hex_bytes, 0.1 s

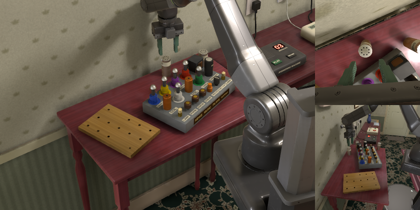R 7 1099 1685, 0 100 0, 96 0 29, 49. Camera 2025, -2 63 78, 100 3 0

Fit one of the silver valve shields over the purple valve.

8297FC8668008008008D6
